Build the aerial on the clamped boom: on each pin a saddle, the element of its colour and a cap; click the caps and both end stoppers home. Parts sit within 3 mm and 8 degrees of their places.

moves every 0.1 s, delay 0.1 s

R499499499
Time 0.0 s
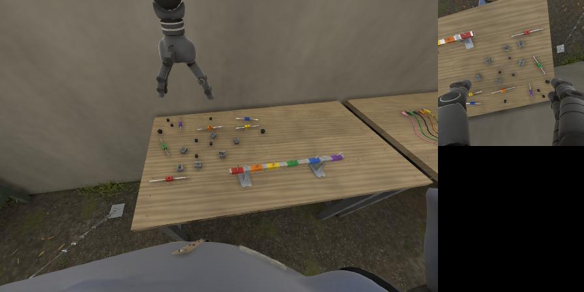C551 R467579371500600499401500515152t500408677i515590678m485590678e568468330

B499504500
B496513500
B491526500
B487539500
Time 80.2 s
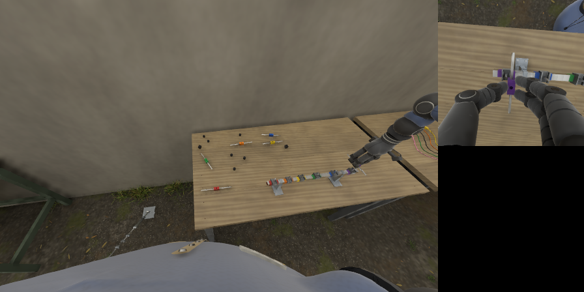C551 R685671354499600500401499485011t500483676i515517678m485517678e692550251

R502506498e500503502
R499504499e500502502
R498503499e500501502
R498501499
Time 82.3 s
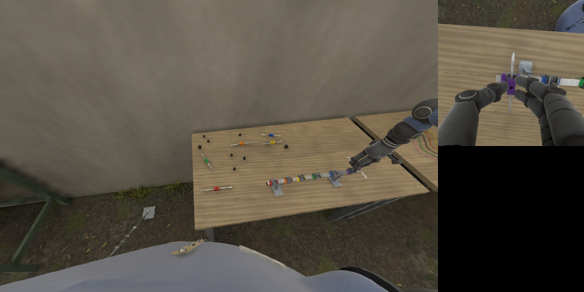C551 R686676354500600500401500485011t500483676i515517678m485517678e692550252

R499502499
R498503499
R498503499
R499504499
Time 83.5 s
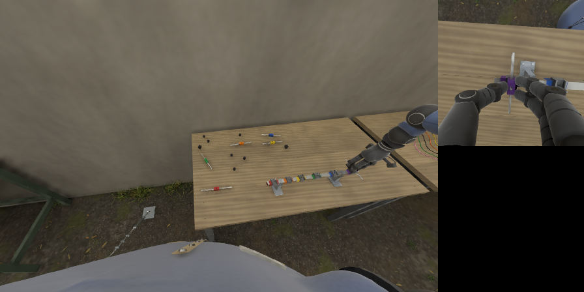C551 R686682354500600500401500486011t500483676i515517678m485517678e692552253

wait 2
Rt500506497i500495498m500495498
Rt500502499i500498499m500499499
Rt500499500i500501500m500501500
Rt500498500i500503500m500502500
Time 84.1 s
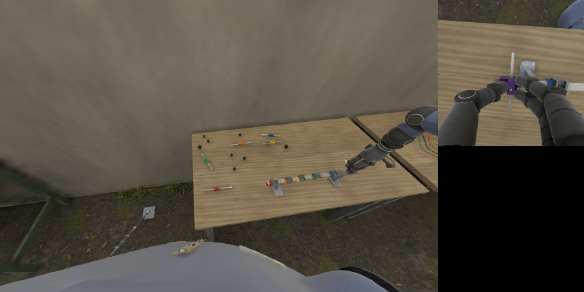C551 R686683353500600500401500485012t500482676i515517678m485517678e692553253

Rt500497500i500503500m500503500
Rt500498500
R499496500t500495500i500504500m500504500
R498486501
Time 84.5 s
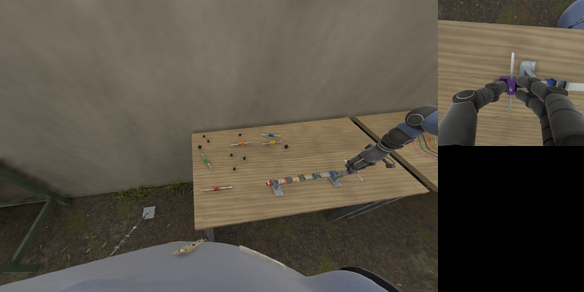C551 R686683353500600500401500485019t500479677i515520678m485520678e692553253

R492477505500499500500
R477476520500496500500e494489522
R463483536500492500500
R454494547499486499500
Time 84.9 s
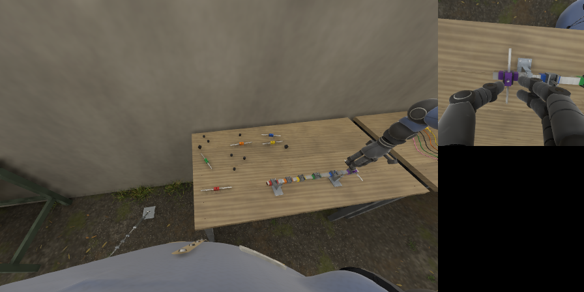C551 R682676357500600501401500483025t500475677i515523678m485523678e691550256

R452505548499480499500
R452509548500477500500e477497559
R452509546501476500500
R452508547501476500500
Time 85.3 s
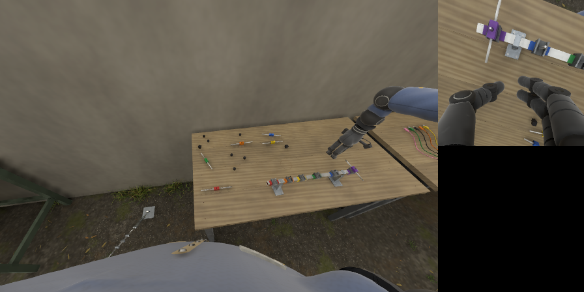C551 R661678379500600499411500454025t500475677i515523678m485523678e680546285

R452510545501476500500
R453509547501476500500
R453509547501476500500e462504554
R452509548501477500500e458502554
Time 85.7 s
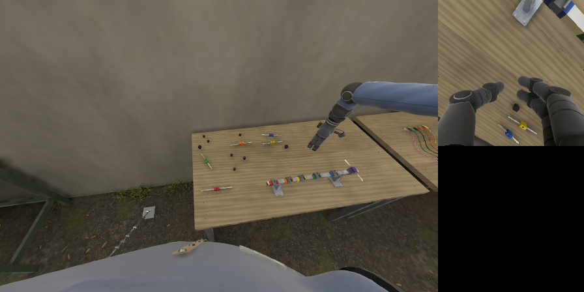C551 R644682397500600500429500429025t500475677i515523678m485523678e670548302

R452509548501477500500
R452509547501476500500
R452510546501476499500
R453509547501476499500
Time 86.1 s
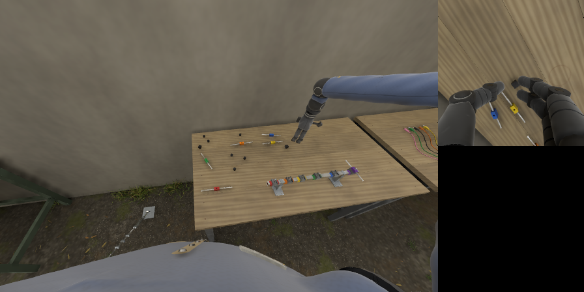C551 R624687417499600499458499409025t500475677i515523678m485523678e652549323

R453509546501478500500
R457509541501483500500
R464509535501488499500
R476509525
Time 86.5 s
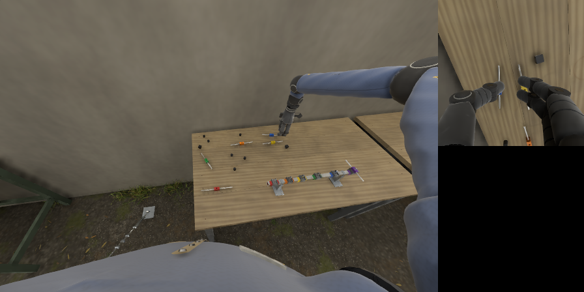C551 R605692436499600499488499401025t500475677i515523678m485523678e630553341

R485511513501498500500e478524513
R494510504e491522504
R498508500
R499505499
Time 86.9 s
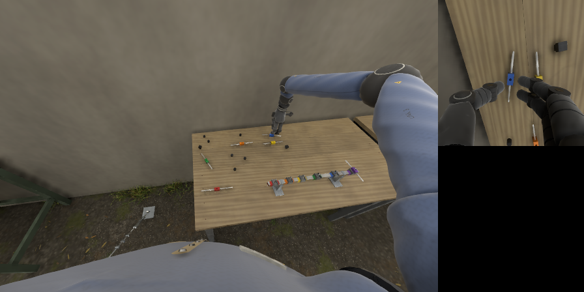C551 R599697443500600499494499400025t500475677i515523678m485523678e620560346

R499502499
R498501499
hold
hold
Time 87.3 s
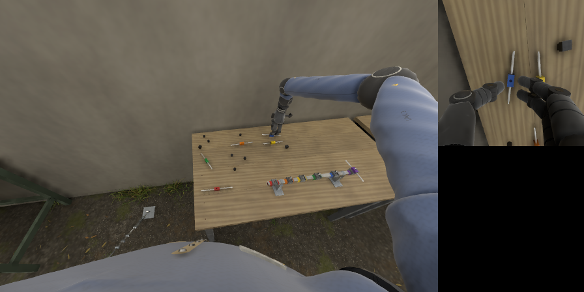C551 R598699444500600500493500400025t500475677i515523678m485523678e619562347

hold
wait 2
R500499498
hold
hold
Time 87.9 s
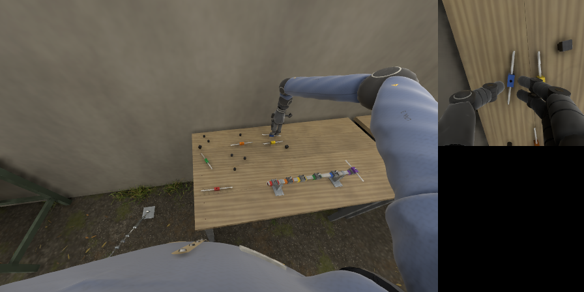C551 R598699444500600500493500400025t500475677i515523678m485523678e620562346

hold
R499502499500501500500
R500506499500502500500
R500512498500502500500
R500515499500502499500t500504500i500496500m500497500
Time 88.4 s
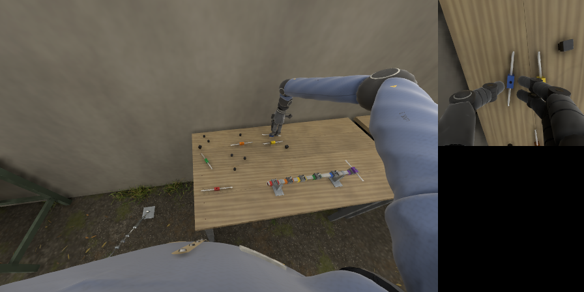C551 R599701443500600500492500400025t500475677i515523678m485523678e619563347

R499513499t500505500m500496500
R499508499t500505500i500496500m500496500
R500503498501501500500t500505500i500496500m500496500
Rt500505500i500496500m500496500
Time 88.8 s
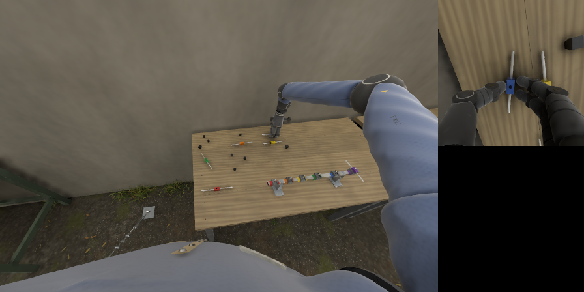C551 R599707443500600500490500400017t500480677i515519678m485520678e618567347

Rt500502500i500496500m500496500
Rt500502499i500499500m500499500
R498499500t500506497i500497498m500497498
Rt500510496i500494497m500494497
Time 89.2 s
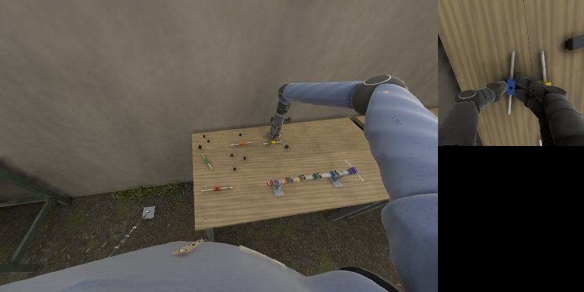C551 R599707443500600500489500401013t500481677i515517678m485517678e618567347

R499497498i500493497
R502489495
R505480490500501500500
R515475474500505500500m500493498
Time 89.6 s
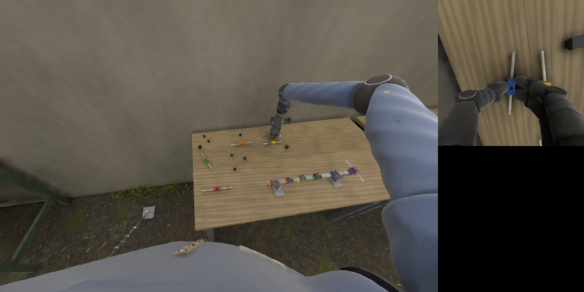C551 R599706443500600500489500401011t500483676i515517678m485517677e620566346

R526476457500511500500
R532477448500518501500
R533480445499522501500e553489461
R533481446499524501500
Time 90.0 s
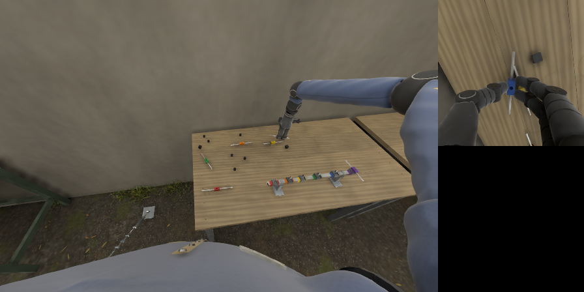C551 R609696428500600501475501403011t500483676i515517678m485517678e640559334

R532482446499525500500
R532481446499525500500
R532481446499524501500
R534481445499525501500e539496449
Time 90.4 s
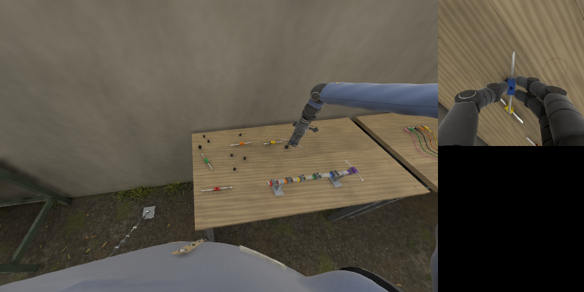C551 R622689406501600501443502418011t500483676i515517678m485517678e661555314

R534481445499525501500e535495450
R533481446499524501500
R533481446499524500500
R532483446498524500500
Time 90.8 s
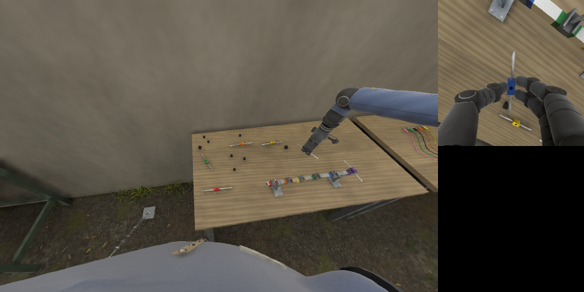C551 R637683384500600502418501443011t500483676i515517678m485517678e677554291

R532481447499524500500
R531482449499522501500
R528483452499518501500
R522487462499512500500
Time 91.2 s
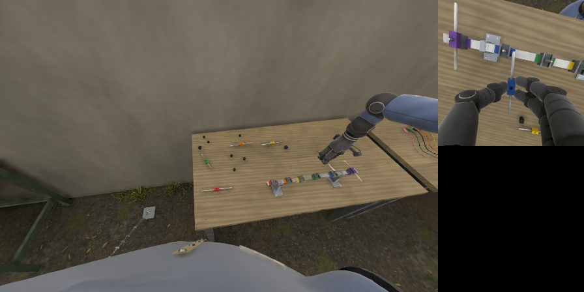C551 R651676362500600501403500474011t500483676i515517678m485517678e688554266

R516492473499506500500
R509499484
R504505491
R501506496
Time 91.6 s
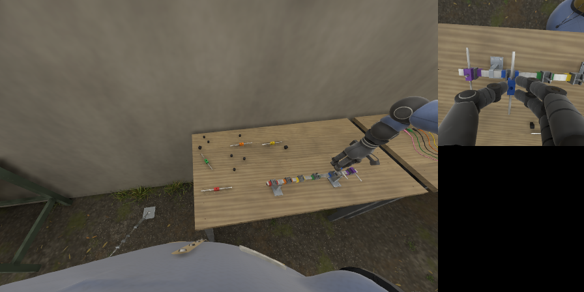C551 R659673351499600501401500486011t500483676i515517678m485517678e692555252

R500505498
R499503499
R499502499
R499500499
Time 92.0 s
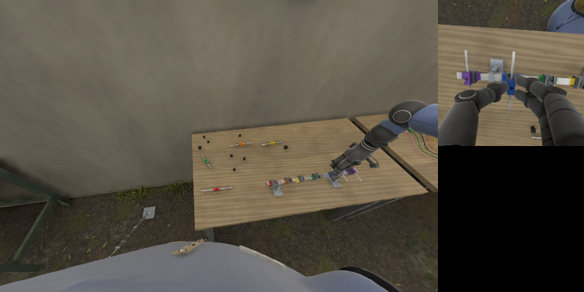C551 R659676349500600500401500485011t500483676i515517678m485517678e692556252

hold
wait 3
R498499500
hold
hold
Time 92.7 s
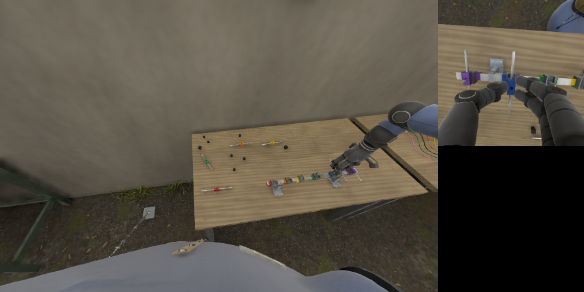C551 R659676349500600500401500485011t500483676i515517678m485517678e692556252

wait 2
R499499499
R499500499
R499501499
R499502499
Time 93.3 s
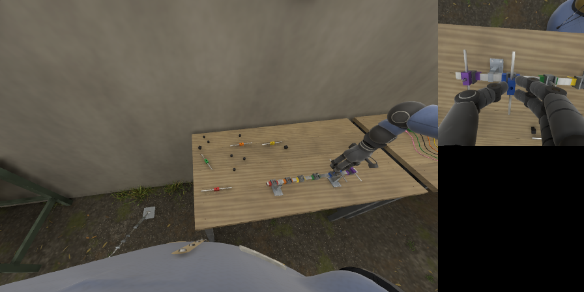C551 R659677350500600500401500485011t500483676i515517678m485517678e692556252

R498502499
R498502499
R499503500
R499504500
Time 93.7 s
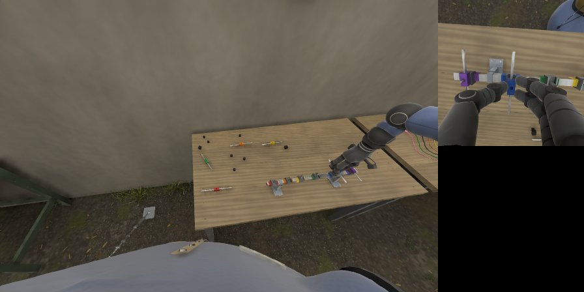C551 R659678349500600500401500485011t500483676i515517677m485517678e692556252

R499504499
R498504499
R498505499
R498504499
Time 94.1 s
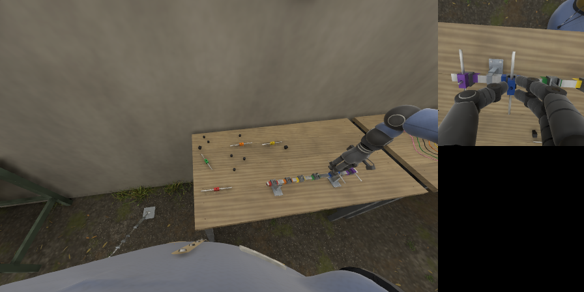C551 R659681350500600500401500485011t500483676i515517677m485517678e692557253

R499504499
R499504499
R498504500
R498502500
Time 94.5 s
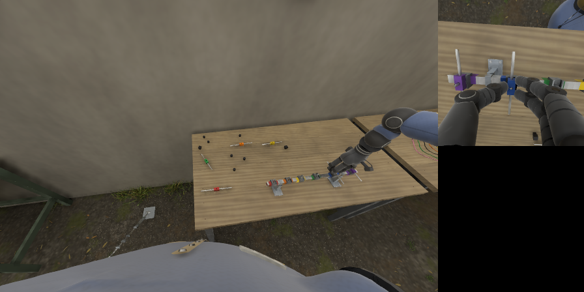C551 R659684349500600500401500485011t500483676i515517677m485517678e692558254

R499500499
hold
hold
Rt500508497
Rt500504499i500497499m500497499
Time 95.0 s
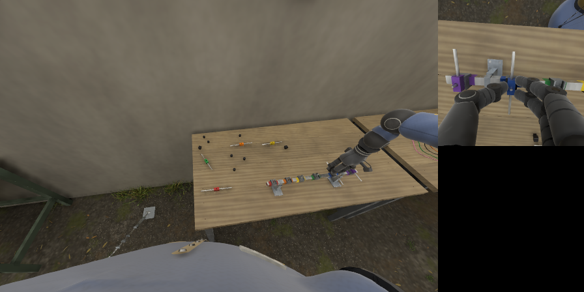C551 R659685349500600500401500485011t500483676i515517677m485517678e692558254

Rt500499500i500501500m500501500
Rt500498500i500502500m500502500
Rt500497500i500503500m500503500
hold
Rt500498500i500501500
Rt500498500
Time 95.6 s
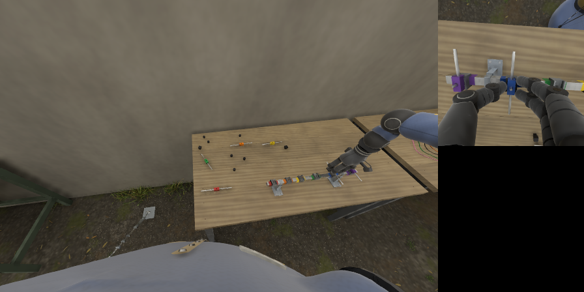C551 R659685349500600500401500485018t500479677i515520678m485520678e692558254

hold
R498492500t500496500i500503500m500503500
R496482500t500497500
R482476502500499499500
R461476506e496493517
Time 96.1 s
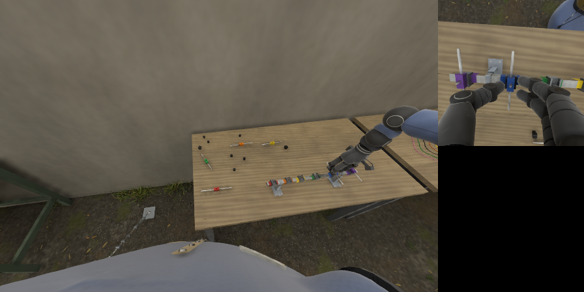C551 R658680350500600500401500485025t500475677i515523678m485523678e692558253

R444485510500498500500e492493530
R437495513500497500500
R435503513499496500500
R435506512499496500500
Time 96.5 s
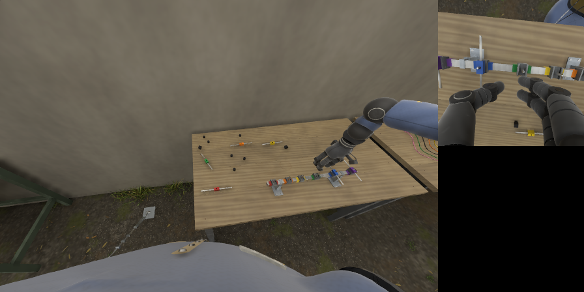C551 R632676355501600500402501481025t500475677i515523678m485523678e687555269

R435507511500496501500e482503545
R436506510500496501500e480504545
R436505511500495500500e478505548
R436506511500495500500e473507549
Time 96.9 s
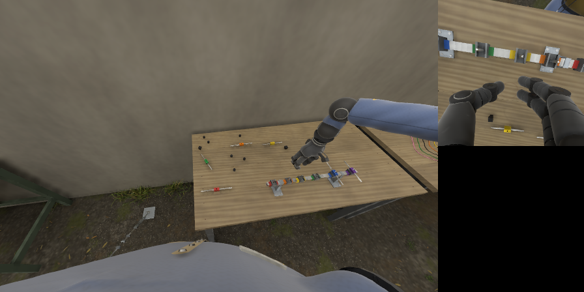C551 R609679359500600500403500476025t500475677i515523678m485523678e681556284

R435506512500495501500e470506549
R436506512500495501500e468508547
R436507511500495500500e466510546
R436506511501495500500e462509545
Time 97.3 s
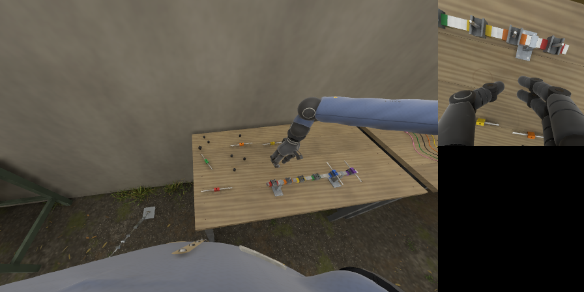C551 R579682365501600500405500468025t500475677i515523678m485523678e664559311

R436506511501495500500e461509543
R436504513500496501500e456508543
R435509511500496501500e454511541
R435506512500495500500e452511539
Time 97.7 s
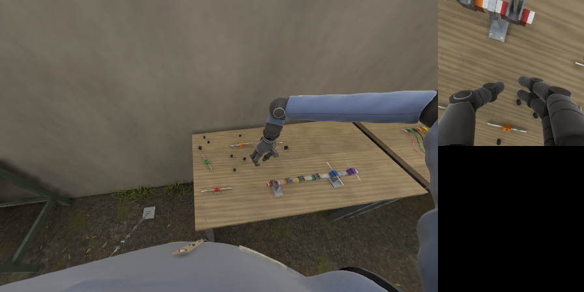C551 R555686369500600499407500463025t500475677i515523678m485523678e650562326

R436505512501495500500e450512536
R436507511501495500500e449512533
R436506511501495501500e448511530
R436506511500495501500e446509528
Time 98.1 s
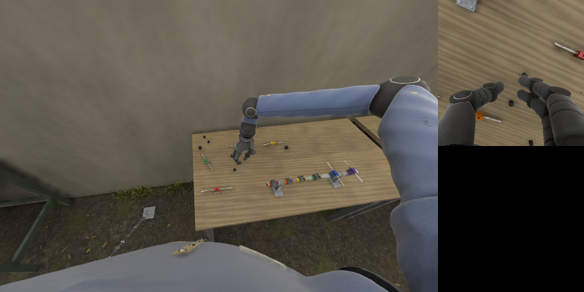C551 R529689374501600500410501456025t500475677i515523678m485523678e628566342

R436506511500496500500
R435507512501496500500
R435507512501495500500
R436507511501496501500e441508517
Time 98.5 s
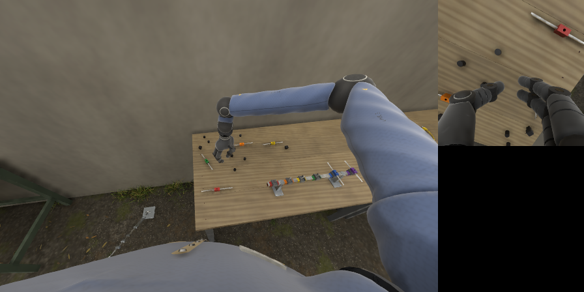C551 R502692379501600500413500450025t500475677i515523678m485523678e603570354

R442506510501497501500e442498515
R451505508e448490512
R465506506501499500500e462495507
R479509503e477504503
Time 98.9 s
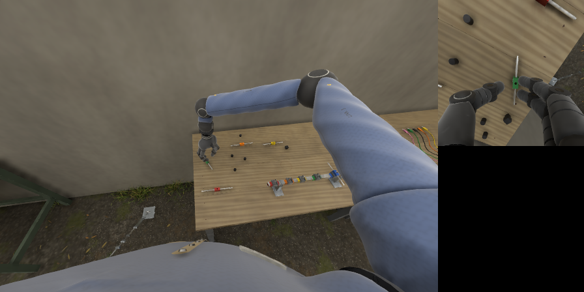C551 R478696384501600500415501447025t500475677i515523678m485523678e576568361

R491511501
R497509500
R499506500
R499503499
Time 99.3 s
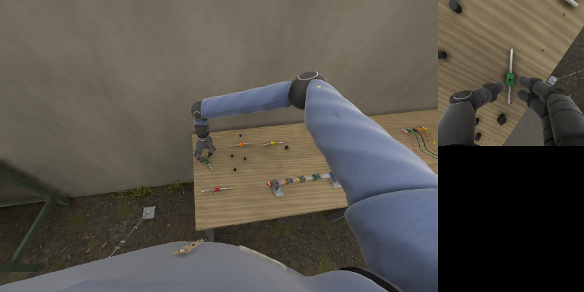C551 R476700384500600500415500447025t500475677i515523678m485523678e572571361

R499502499
hold
R499500499
hold
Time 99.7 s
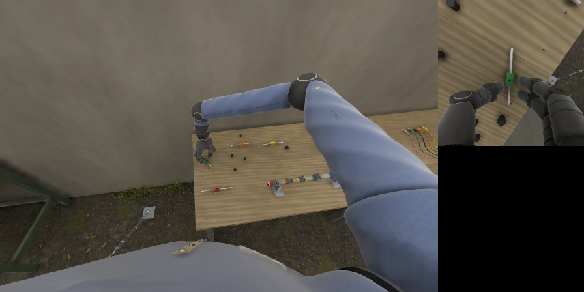C551 R476701384500600500415500447025t500475677i515523678m485523678e572572361

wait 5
R500500499
hold
R499499499
hold
R499499499
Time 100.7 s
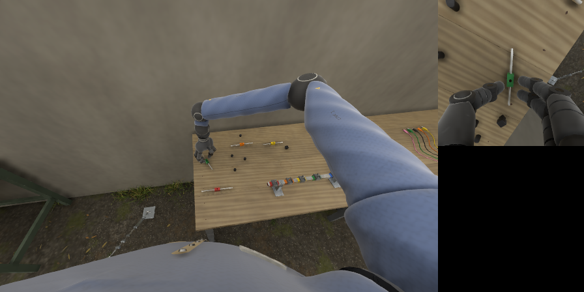C551 R476701384500600500415500447025t500475677i515523678m485523678e573572361

R500503498
R501507498
R501512498
R501515499499499500500t500505500i500496500m500495500
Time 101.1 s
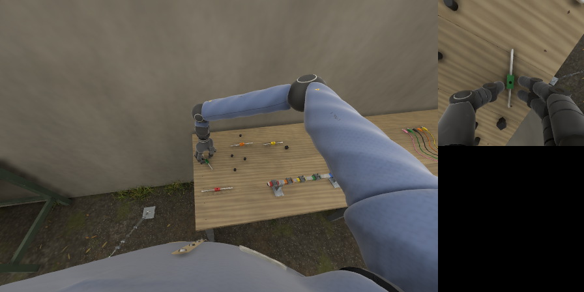C551 R477703384500600500415500447025t500475677i515523678m485523678e573573361

R500514499
R499509499t500505500i500496500m500495500
Rt500505500i500496500m500495500
R499501499t500505500i500496500m500495500
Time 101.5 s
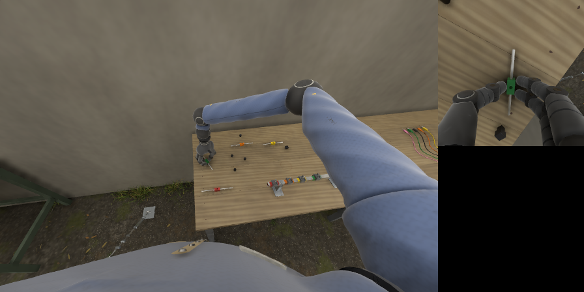C551 R477709383500600499416500446016t500481677i515519678m485518678e572577360

Rt500501500i500496500m500499500
Rt500503498i500499499m500498499
Rt500506497i500496498m500495498
Rt500510496i500494498m500493497
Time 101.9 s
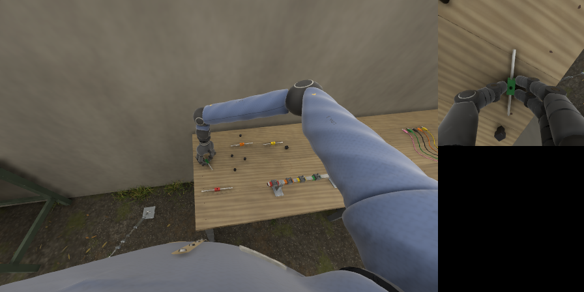C551 R477709384500600499416500446013t500482677i515518678m485517678e572577360

R499496499i500494498m500493497
R501488499i500494498
R507478497
R525472492500501500500e532481497
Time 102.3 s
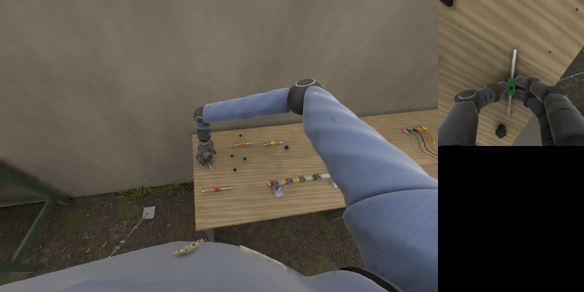C551 R478706383500600500416500446011t500483676i515518678m485516678e573576360

R544472488500503500500e547478494
R557477485500504500500
R561483484500504500500
R562485484499505500500
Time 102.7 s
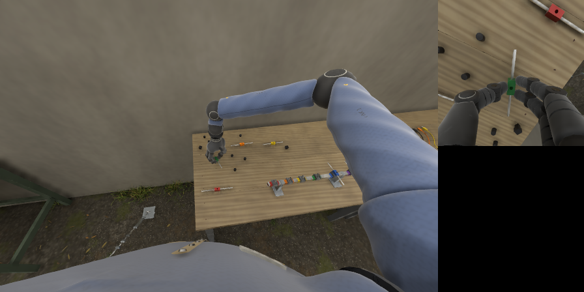C551 R497695379500600501414500449011t500483676i515518678m485516678e591567358

R560486484499505500500e558487479
R559485483499505499500
R559485483499505499500
R560485484499505499500
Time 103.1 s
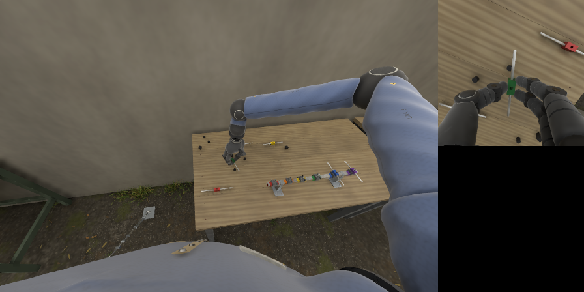C551 R522690372500600500410500456011t500483676i515518678m485516678e616562349

R561485484500505500500e556487466
R561486484500506500500
R560485484499506499500
R560485484499505499500e549491458
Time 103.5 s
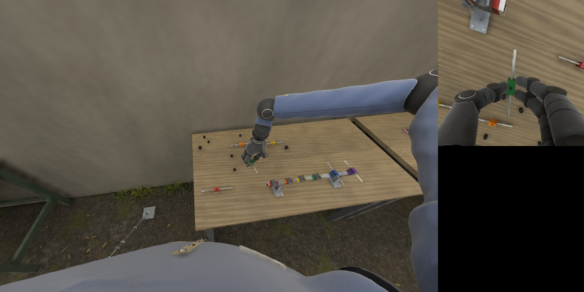C551 R548684366499600501407499463011t500483676i515518678m485516678e640557334

R560485484499505499500e548489455
R560485484500505500500e546490451
R559486484500505500500e545491448
R560485483500505499500e541492447
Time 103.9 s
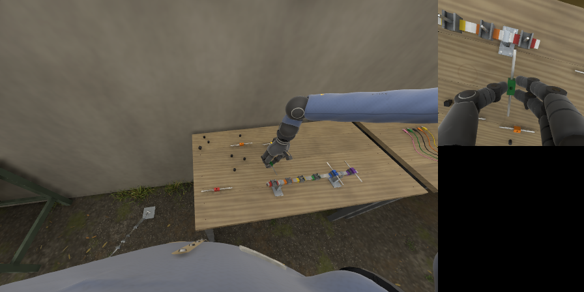C551 R577678359499600500404499471011t500483676i515518678m485516678e665552310

R560485484500505499500e536493447
R560485484499505499500e535494445
R560484484499505499500e532495444
R559485484500505499500e527498445
